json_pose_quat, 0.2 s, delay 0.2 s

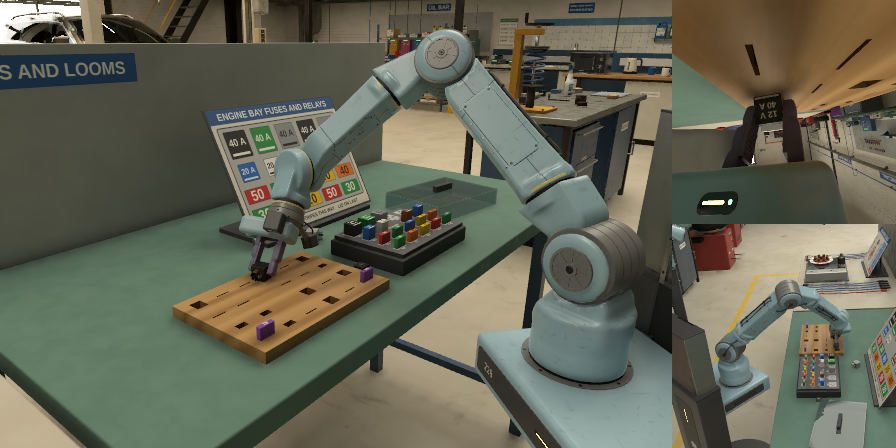R 540 -214 41, 35 50 -79, -83 56 -1, 27. Base. Camera 576 676 429, -16 -93 -33, -99 17 0
{"arm": {"position": [0.540, -0.214, 0.041], "rotation": [0.289, -0.448, 0.833, 0.147], "gripper": 0.027}, "base": [0.000, 0.000, 0.000]}

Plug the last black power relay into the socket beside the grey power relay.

{"arm": {"position": [0.539, -0.215, 0.048], "rotation": [0.285, -0.442, 0.838, 0.146], "gripper": 0.018}}
